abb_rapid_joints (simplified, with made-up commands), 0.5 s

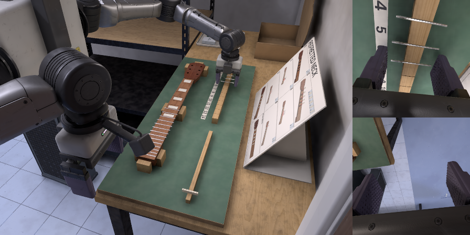R joints 117 68 -101 129 -74 94 -119, 380 -300 274, 0 0 -100, 0 -100 0, 94. L joints 71 64 -84 93 81 -80 -62, 519 426 51, 0 0 -100, 100 -2 0, 64. Torso joints 336. Base. Camera 606 -572 638, -23 75 -62, 96 29 -1
T_ROB_R: MoveAbsJ [116.7,67.5,-101.3,128.8,-73.8,94.1,-119.2], v10, fine, tool0;
T_ROB_R: g_MoveTo 94.0;
T_ROB_L: MoveAbsJ [71.4,63.6,-83.6,92.7,81.2,-80.2,-62.1], v10, fine, tool0;
T_ROB_L: g_MoveTo 64.2;
Set_torso [335.5];
Set_base [0.0,0.0,0.0];

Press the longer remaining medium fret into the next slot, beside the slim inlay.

T_ROB_L: MoveAbsJ [71.4,63.6,-83.6,92.6,81.2,-80.2,-62.1], v10, fine, tool0;
T_ROB_L: g_MoveTo 43.2;
Set_base [0.0,-0.2,0.0];
